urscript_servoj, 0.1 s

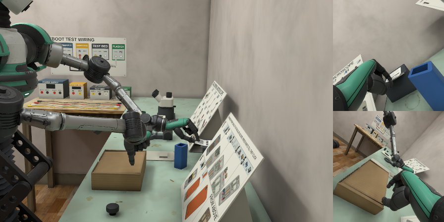R joints 62 51 -74 87 -52 55 101, 474 -104 893, -1 34 -94, 2 94 34, 17, tips 15 24 124, 15 69 125, 7 44 75, -10 40 66, -21 39 60. L joints 75 35 -112 69 -41 -41 139, 703 185 866, 71 -8 -70, -69 8 -72, 0, tips 15 -41 123, 16 -53 125, 7 -44 67, -10 -41 59, -21 -39 53. Torso joints 295. Base. Camera 578 -1172 1285, 0 98 -22, 100 0 2
servoj([1.0816, 0.8862, -1.2971, 1.5099, -0.9103, 0.9556, 1.7668]) # right
rq_move(210) # right
set_thumb([0.015, 0.024, 0.124]) # right
set_index([0.015, 0.069, 0.125]) # right
set_middle([0.007, 0.044, 0.075]) # right
set_ring([-0.010, 0.040, 0.066]) # right
set_little([-0.021, 0.039, 0.060]) # right
servoj([1.3136, 0.6057, -1.9591, 1.2014, -0.7092, -0.7213, 2.4232]) # left
rq_move(255) # left
set_thumb([0.015, -0.041, 0.123]) # left
set_index([0.016, -0.053, 0.125]) # left
set_middle([0.007, -0.044, 0.067]) # left
set_ring([-0.010, -0.041, 0.059]) # left
set_little([-0.021, -0.039, 0.053]) # left
set_torso([0.295])
set_base([0.000, 0.000, 0.0000])

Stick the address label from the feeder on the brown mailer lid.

servoj([1.0826, 0.8789, -1.2967, 1.4966, -0.9082, 0.9613, 1.7632]) # right
servoj([1.3123, 0.5673, -1.9479, 1.1312, -0.7045, -0.6763, 2.4319]) # left
set_thumb([0.018, -0.061, 0.113]) # left
set_index([0.021, -0.031, 0.114]) # left
set_middle([0.007, -0.044, 0.065]) # left
set_ring([-0.010, -0.042, 0.058]) # left
set_little([-0.021, -0.040, 0.052]) # left
set_base([0.000, 0.000, 0.0001])
